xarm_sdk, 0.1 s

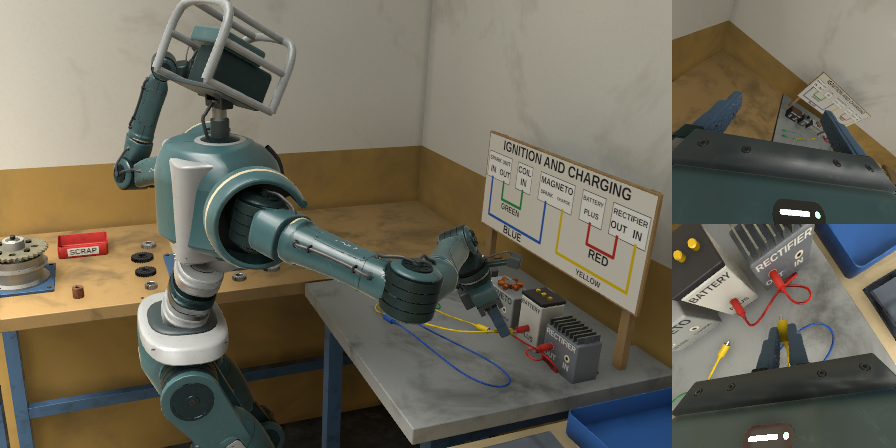R 531 -304 85, 48 -18 -86, -35 -94 0, 13. L 172 416 463, 96 -5 -29, 7 -91 41, 110. Base. Camera -214 -1315 732, 33 88 -34, 94 -34 3
right.set_servo_cartesian([531.3, -303.6, 85.5, -179.8, -30.7, -20.7])
right.set_gripper_position(98)
left.set_servo_cartesian([172.4, 415.6, 463.1, 125.0, -59.7, 55.6])
left.set_gripper_position(850)
base.move(0.0, 0.0, 0.0)

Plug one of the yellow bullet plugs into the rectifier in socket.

right.set_servo_cartesian([534.4, -350.6, 71.5, -179.8, -30.7, -12.2])
right.set_gripper_position(4)
left.set_servo_cartesian([172.4, 415.6, 462.9, 125.1, -59.7, 55.6])
base.move(0.2, 0.0, 0.0)
